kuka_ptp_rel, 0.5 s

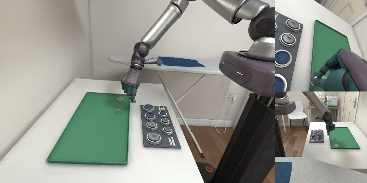R joints 50 69 34 93 7 33 -111, 500 -78 77, 0 0 -100, 31 95 0, 0, tips 15 41 125, 16 56 126, 6 44 64, -9 41 57, -21 41 52. Torso joints 781. Camera 492 576 433, -2 -90 -44, -100 -2 8

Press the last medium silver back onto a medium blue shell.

PTP_REL {A1 7.28, A2 0.09, A3 3.41, A4 17.47, A5 2.81, A6 -19.74, A7 0.95}
SET_middle({middle_x 0.0, middle_y 0.4, middle_z -1.0})
SET_ring({ring_x -0.2, ring_y 1.2, ring_z -0.7})
SET_little({little_x -0.5, little_y 1.2, little_z -0.5})
